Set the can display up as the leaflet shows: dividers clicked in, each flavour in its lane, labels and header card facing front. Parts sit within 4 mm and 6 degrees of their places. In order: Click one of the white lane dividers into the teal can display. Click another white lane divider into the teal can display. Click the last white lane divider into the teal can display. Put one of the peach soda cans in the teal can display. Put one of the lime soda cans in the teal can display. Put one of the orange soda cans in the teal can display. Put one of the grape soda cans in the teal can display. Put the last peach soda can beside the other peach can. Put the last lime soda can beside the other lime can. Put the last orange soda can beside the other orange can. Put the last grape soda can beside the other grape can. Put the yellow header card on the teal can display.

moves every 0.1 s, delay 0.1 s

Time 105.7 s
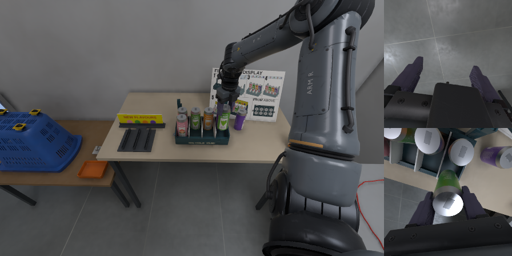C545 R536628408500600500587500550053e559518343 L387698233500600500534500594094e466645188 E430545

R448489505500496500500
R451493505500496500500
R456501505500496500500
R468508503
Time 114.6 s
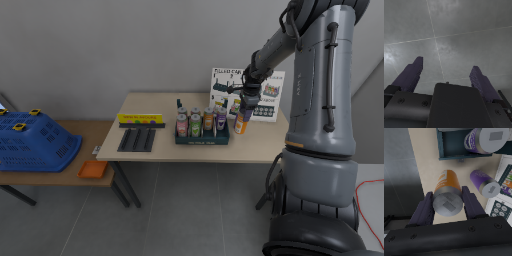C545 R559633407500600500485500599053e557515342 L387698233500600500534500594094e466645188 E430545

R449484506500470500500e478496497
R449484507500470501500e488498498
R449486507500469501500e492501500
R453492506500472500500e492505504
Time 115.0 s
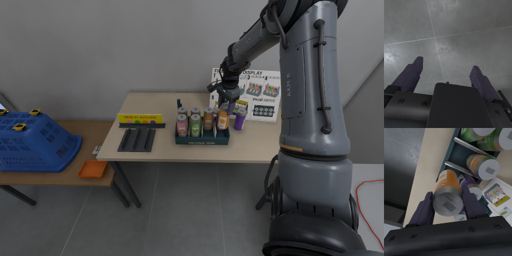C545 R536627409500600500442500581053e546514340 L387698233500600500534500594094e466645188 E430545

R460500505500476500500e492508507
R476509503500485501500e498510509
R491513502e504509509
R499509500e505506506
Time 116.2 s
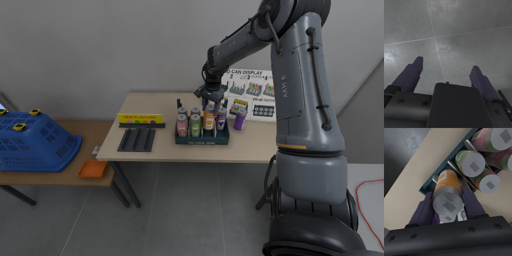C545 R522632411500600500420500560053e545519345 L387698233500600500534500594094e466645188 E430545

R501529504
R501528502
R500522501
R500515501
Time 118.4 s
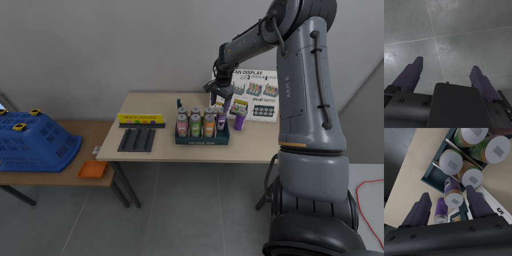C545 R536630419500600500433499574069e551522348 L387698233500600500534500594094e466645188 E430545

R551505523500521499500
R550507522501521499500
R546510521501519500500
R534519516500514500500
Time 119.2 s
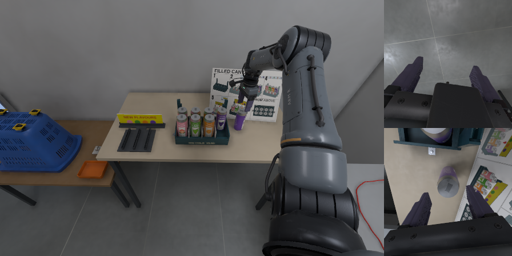C545 R569641434499600499475501597069e564541357 L387698233500600500534500594094e466645188 E430545

hold
hold
R500500500
R500501500
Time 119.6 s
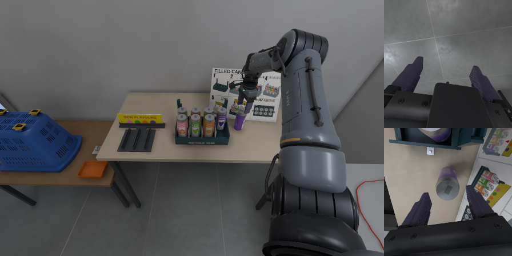C545 R569643434500600500475500597069e564542358 L387698233500600500534500594094e466645188 E430545

R500506499
R499513499
R499520499
R500524500
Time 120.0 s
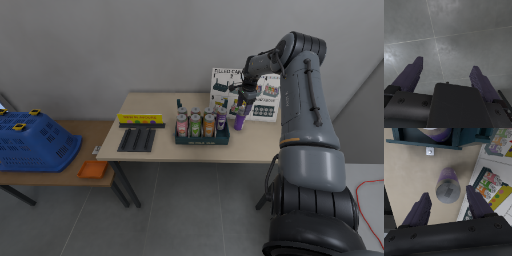C545 R569647434500600500475500597069e564543358 L387698233500600500534500594094e466645188 E430545

R500521500
R500513500
R500506500
hold
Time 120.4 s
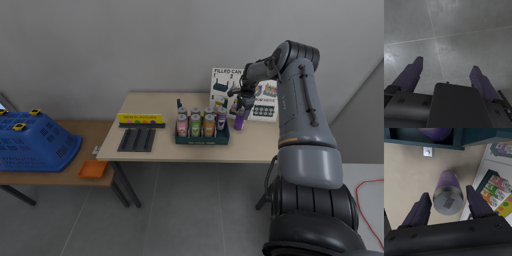C545 R569655434500600500475500597069e564549360 L387698233500600500534500594094e466645188 E430545

hold
R500500500500500500478
hold
hold
hold
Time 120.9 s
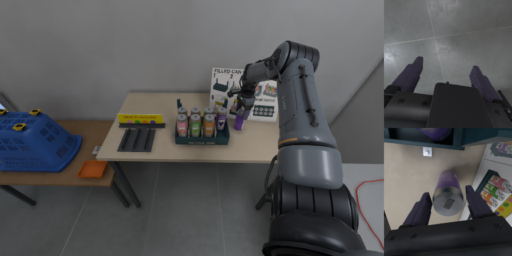C545 R569655434500600500475500597059e565549360 L387698233500600500534500594094e466645188 E430545

hold
hold
hold
R500501500500500500490
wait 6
R500492500
R499482499500501500500
R496467496501505500500
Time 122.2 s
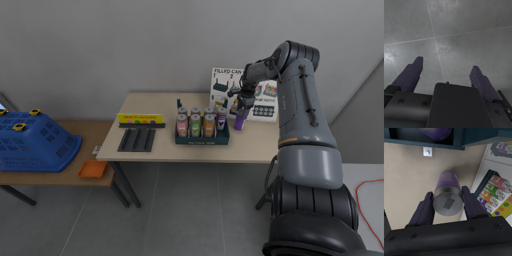C545 R569654433500600499475500597053e565548360 L387698233500600500534500594094e466645188 E430545

R493457489500510499500
R487457479500520500500e508462481
R481465468500529500500
R477475460500534500500
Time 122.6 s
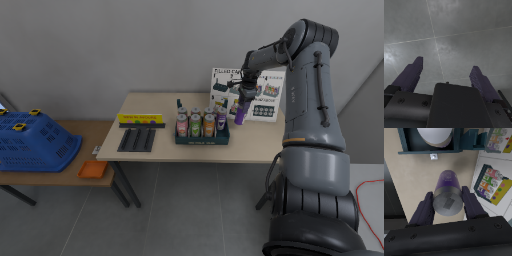C545 R566639428500600500492500600053e566534354 L387698233500600500534500594094e466645188 E430545

R474483458499538500500
R470486464499540500500
R466487474499539500500
R463488490500537501500
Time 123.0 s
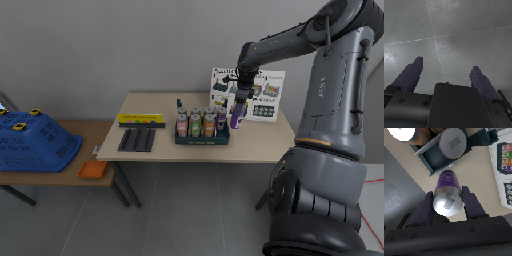C545 R555630412501600500545500589053e574524344 L387698233500600500534500594094e466645188 E430545

R463492503500532501500
R474500506500521500500
R487508504500510500500
R496507502
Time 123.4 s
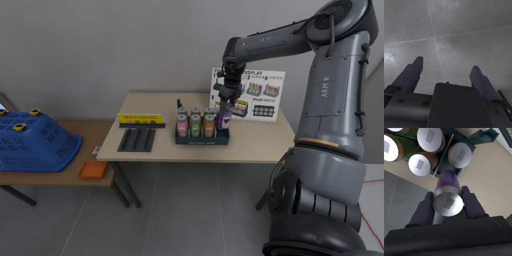C545 R541628410500600500580500560053e572526347 L387698233500600500534500594094e466645188 E430545

hold
R500499501500500500500
hold
R500500500
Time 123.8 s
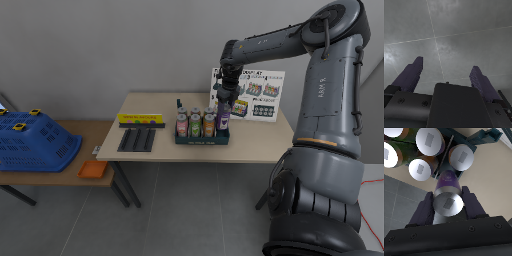C545 R539630411500600500582500557053e572528348 L387698233500600500534500594094e466645188 E430545

R500507501
R500515503
R500523504
R500528504
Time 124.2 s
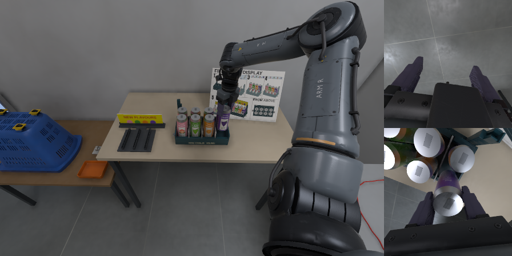C545 R539633411500600500582500557053e572530349 L387698233500600500534500594094e466645188 E430545

R500528503
R500523501
R500515501
R500510501500500500510
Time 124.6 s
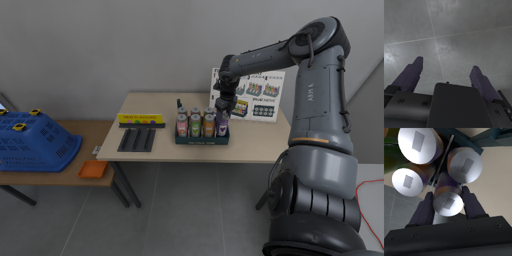C545 R539645412500600500582500557053e571537354 L387698233500600500534500594094e466645188 E430545

R500505501500500500509
hold
hold
hold
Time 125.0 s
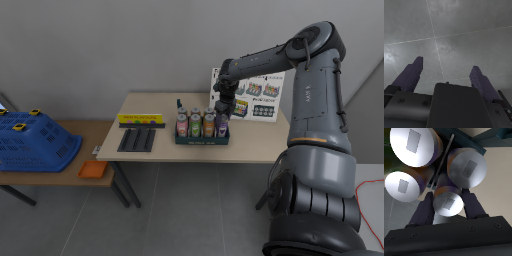C545 R539648412500600500582500557053e571539355 L387698233500600500534500594094e466645188 E430545

hold
hold
hold
R500493499
R500485500
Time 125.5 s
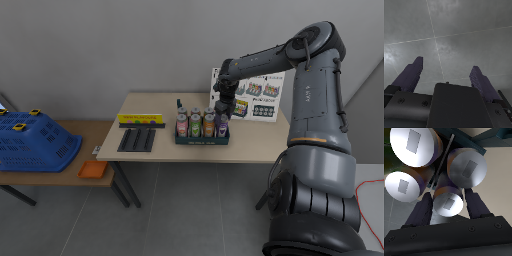C545 R539648412500600500582500557062e571539355 L387698233500600500534500594094e466645188 E430545

R500475501
R501467504500497500469
R503469518500487500500
R506477533500476500500
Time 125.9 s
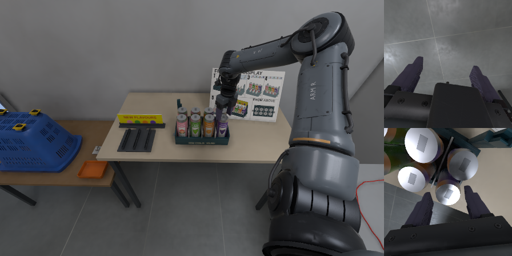C545 R540638413500600500581500559062e571533352 L387698233500600500534500594094e466645188 E430545

R508485542500469500500
R509491544500468500500
R508494539501471500500
R506496532501476500500
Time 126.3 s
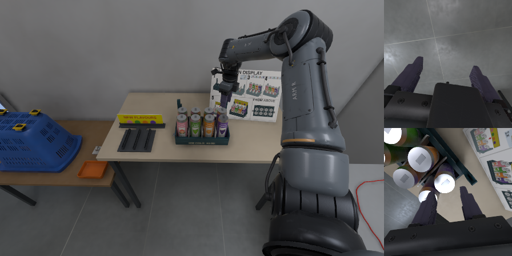C545 R543630430500600499550501587039e558534355 L387698233500600500534500594094e466645188 E430545

R505497523501483500500
R503498514500489500500
R501499507500495500500
hold
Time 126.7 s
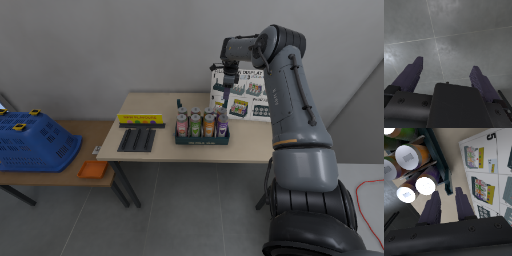C545 R545628440500600499524501597031e551540359 L387698233500600500534500594094e466645188 E430545

hold
hold
B503501501
B510504504
B521507509
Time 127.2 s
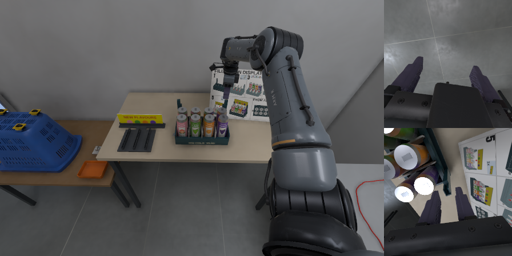C545 R545628441500600500523500597031e550541359 L387698233500600500534500594094e465645188 E430545

B532510514
B542513518
B550516521
B556517523
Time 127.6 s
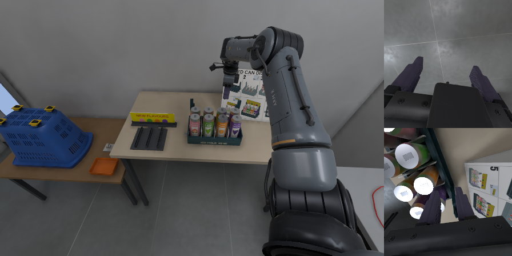C545 R545628441500600500523500597031e550541359 L387698233500600500534500594094e465645188 E430545

B560517525
B563516526
B563515526
B560513525
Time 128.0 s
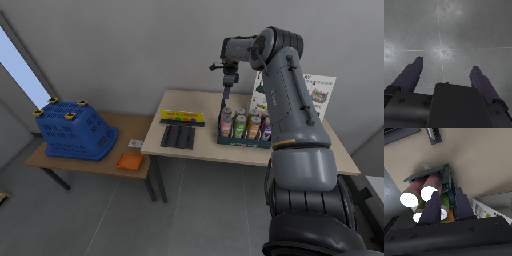C545 R545629441500600500523500597031e550541359 L387698233500600500534500594094e466645188 E430545

B554510523
B548509520
B540507516
B530505512
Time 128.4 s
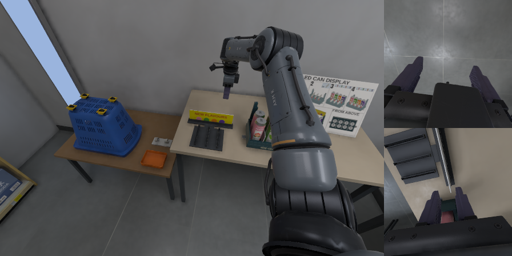C545 R545629441500600500523500597031e550541359 L387698233500600500534500594094e466645188 E430545

B518503508
B507502503
hold
hold
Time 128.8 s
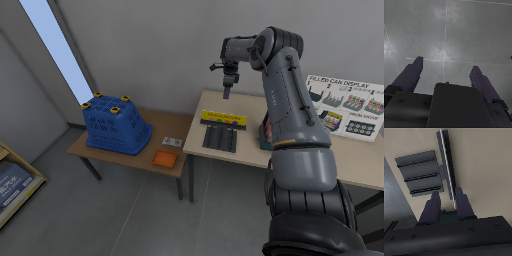C545 R545629441500600500523500597031e551541359 L386698233500600500534500594094e466645188 E430545

hold
hold
hold
hold
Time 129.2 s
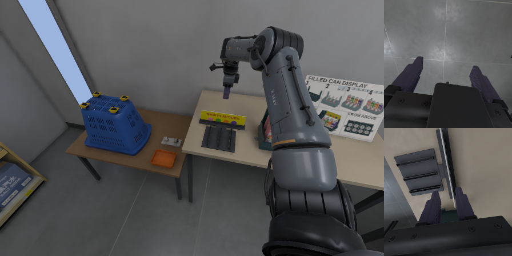C545 R545628441500600500523500597031e550541359 L387698233500600500534500594094e466645188 E430545

hold
hold
R501508501
R502517501
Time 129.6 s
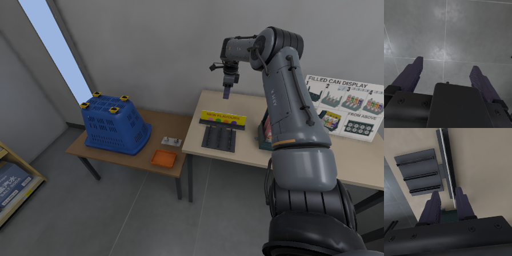C545 R545629441500600500523500597031e550541359 L387698233500600500534500594094e466645188 E430545

R502529501
R501537501
R501541500
R500538501
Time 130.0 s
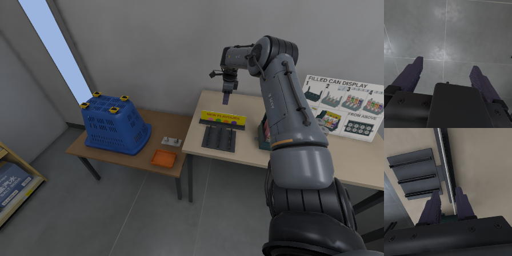C545 R546640441500600499523500597031e551547361 L387698233500600500534500594094e466645188 E430545

R500530501
R500520500
R499509500
R500502500
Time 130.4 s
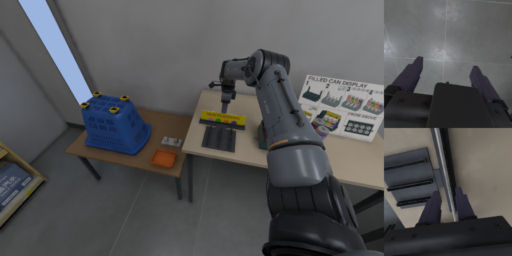C545 R546654441500600499523500597031e551555364 L387698233500600500534500594094e466645188 E430545

hold
hold
R500508500
R500516500
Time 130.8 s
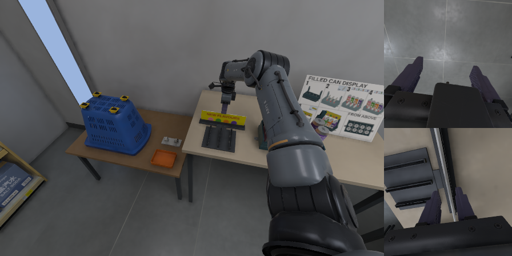C545 R546654441500600500523500597031e551556364 L387698233500600500534500594094e466645188 E430545

R501525500
R500529501
R501526500
R500517500
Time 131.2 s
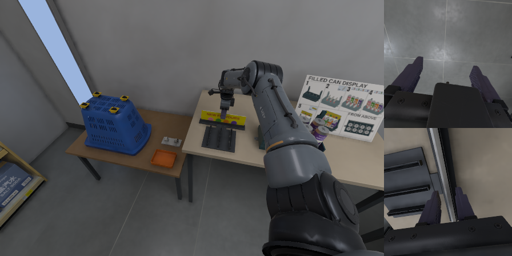C545 R546666441500600499523501597031e550563365 L387698233500600500534500594094e466645188 E430545

R500509500
hold
hold
R500500500500500500470
hold
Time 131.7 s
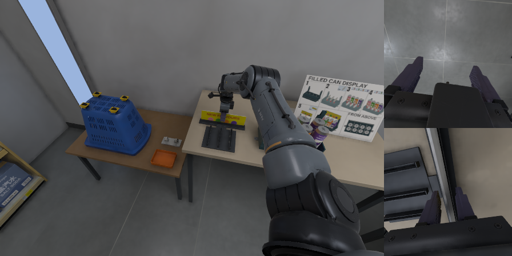C545 R546669441500600500523500597031e549566365 L387698233500600500534500594094e466645188 E430545

hold
hold
hold
hold
hold
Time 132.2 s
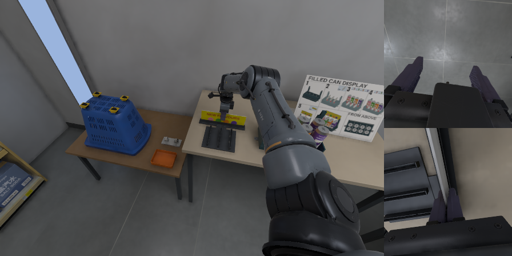C545 R546669441500600500523500597007e549566365 L387698233500600500534500594094e466645188 E430545

hold
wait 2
R500492500
R500482500
R499468501
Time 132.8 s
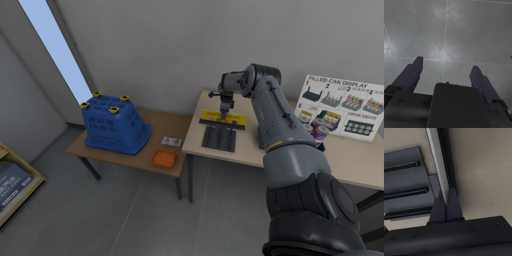C545 R546667441500600500523500597007e550565365 L387698233500600500534500594094e466645188 E430545

R500458500500500500500
R500450500
R501448500
R504448499
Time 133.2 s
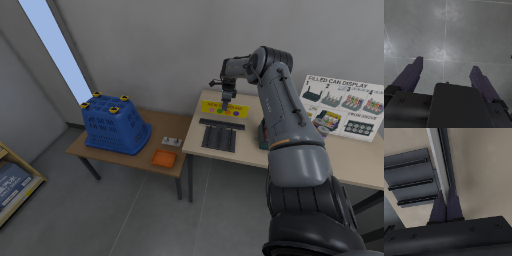C545 R546648441500600500523500597007e551553363 L387698233500600500534500594094e466645188 E430545

R509449498
R519453496
R529460494
R539472492e520485491
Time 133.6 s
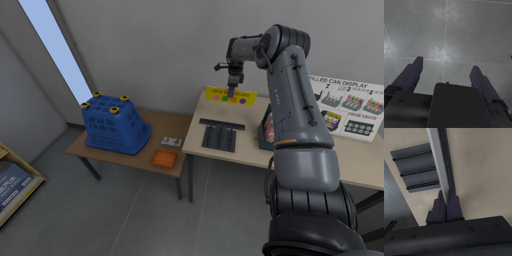C545 R552626440500600500523500597007e553540358 L387698233500600500534500594094e466645188 E430545

R546482491
R550492490
R552496490
R552498490
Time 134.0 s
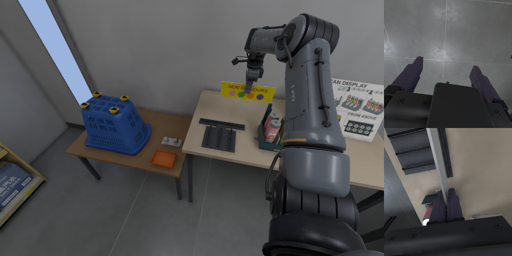C545 R573619436500600500523500597007e563534354 L387698233500600500534500594094e466645188 E430545

R551499490
R551499490
R551498490
R551498490
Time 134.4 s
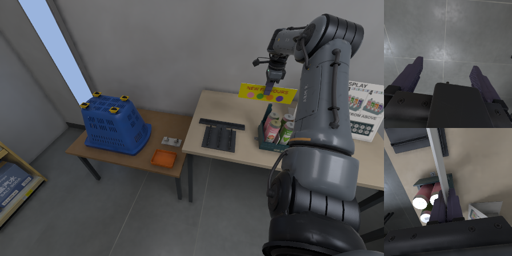C545 R595619432500600500523500597007e573533351 L387698233500600500534500594094e466645188 E430545

R551498490
R552498490
R551498490
R548499490
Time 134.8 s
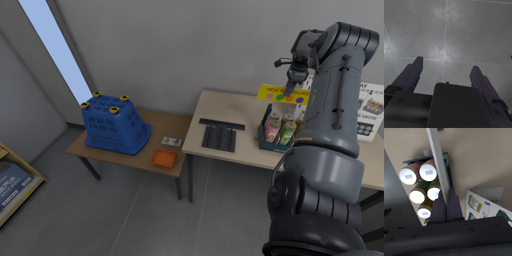C545 R618618427500600500523500597007e582537349 L387698233500600500534500594094e466645188 E430545

R543501492
R528507495
R513511497
R504508499
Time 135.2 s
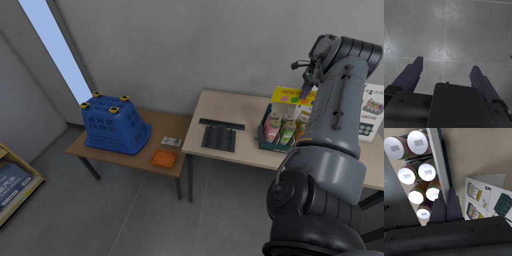C545 R633620424500600500523500597007e588543349 L387698233500600500534500594094e466645188 E430545

hold
hold
R500505500
R500511500500499500500
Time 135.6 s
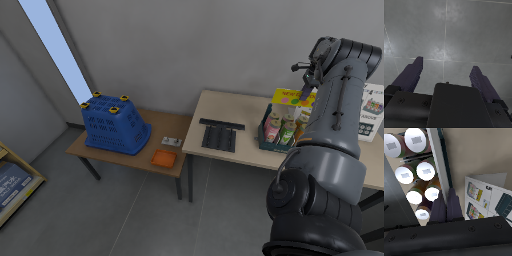C545 R634621424500600500523500597007e589544349 L387698233500600500534500594094e466645188 E430545

R499514500
R500513500
R500514500
R500515500
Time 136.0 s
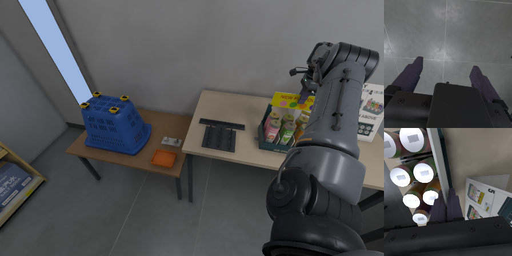C545 R634627424500600500522500597007e590546350 L387698233500600500534500594094e466645188 E430545

R500512500
R500508500
R500504500
hold
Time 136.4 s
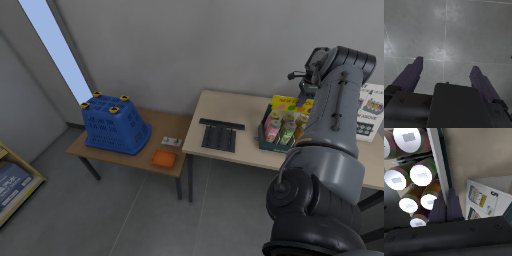C545 R634631424500600500522500597007e590549350 L387698233500600500534500594094e466645188 E430545

hold
R499501500
R499500500500500500523
hold
R500500500
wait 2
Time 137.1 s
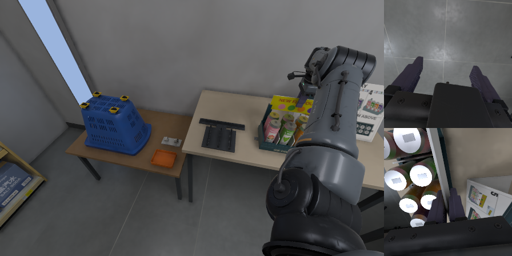C545 R634631424500600500523500597019e590549350 L387698233500600500534500594094e466645188 E430545

hold
R500499500
R500492500
R500484500
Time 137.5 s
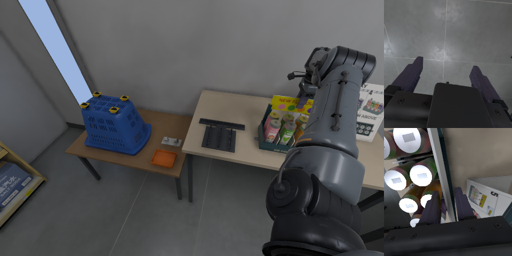C545 R634631424500600500522500597030e590549350 L387698233500600500534500594094e466645188 E430545

R500471499
R499463496500500500530
R497466483
R493476469
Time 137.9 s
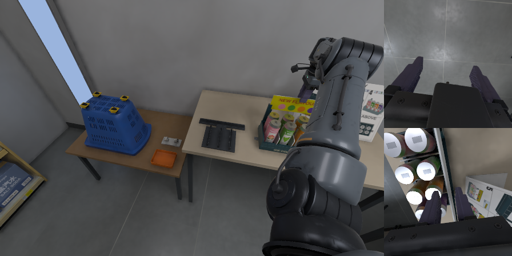C545 R634620423500600500522500597030e589542348 L387698233500600500534500594094e466645188 E430545

R490488458e505456466
R489497453
R489500454
R490500459
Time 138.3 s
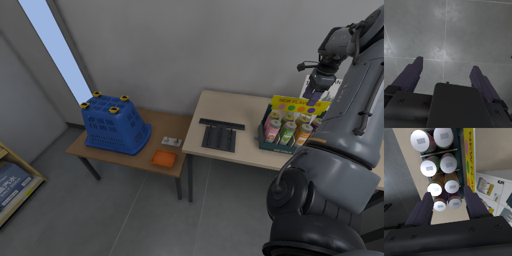C545 R630613406501600500522500597060e591523334 L387698233500600500534500594094e466645188 E430545

R493500470
R496500482
R498500491
hold
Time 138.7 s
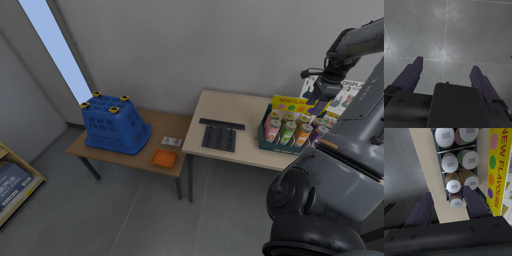C545 R627613393500600500522500597060e592515323 L387698233500600500534500594094e466645188 E430545

hold
hold
hold
hold
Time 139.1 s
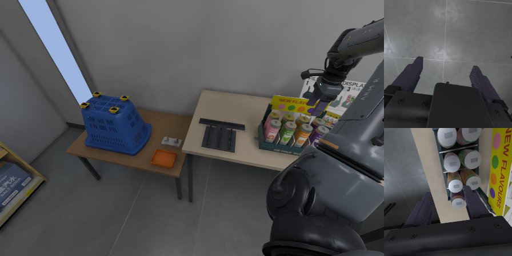C545 R627613392500600500522500597060e592514323 L387698233500600500534500594094e466645188 E430545

hold
hold
hold
hold
